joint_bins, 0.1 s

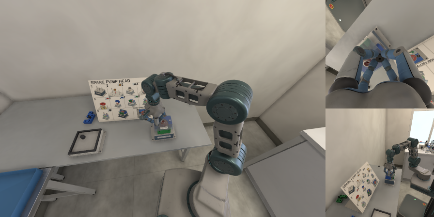R joints 18 -83 15 95 0 70 41, 378 298 1000, 0 0 -100, 91 41 0, 18, tips 0 -18 156, 18 0 157, 0 20 157, -20 0 157. Torso joints 570. Base. Head 12 49. Camera 17 179 1539, 65 13 -75, 20 -98 0

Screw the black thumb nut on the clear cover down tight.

126 130 127 129 127 128 171 6 128 128 128 128 128 128 128 128 128 128 128 128 128 128 128 128 128 128
